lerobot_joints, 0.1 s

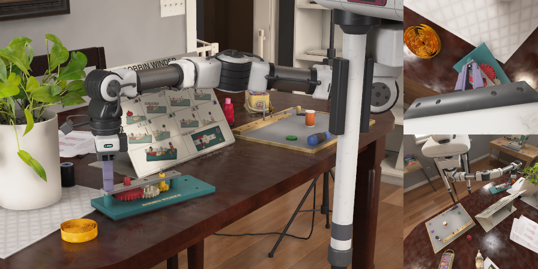R joints -65 99 -96 48 -80 92 32, 252 683 69, 1 0 -100, 99 -16 1, 10. Torso joints 660. Base. Camera -1139 999 583, 90 -35 -27, -37 -93 -1
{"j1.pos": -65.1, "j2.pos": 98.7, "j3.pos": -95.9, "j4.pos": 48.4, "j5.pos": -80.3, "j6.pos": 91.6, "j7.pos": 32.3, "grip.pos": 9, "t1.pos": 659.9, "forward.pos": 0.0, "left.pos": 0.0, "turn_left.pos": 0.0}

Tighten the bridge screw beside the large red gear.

{"j1.pos": -65.1, "j2.pos": 98.7, "j3.pos": -95.9, "j4.pos": 48.4, "j5.pos": -80.3, "j6.pos": 91.6, "j7.pos": 32.3, "grip.pos": 22, "t1.pos": 659.9, "forward.pos": 0.0, "left.pos": -0.1, "turn_left.pos": 0.0}
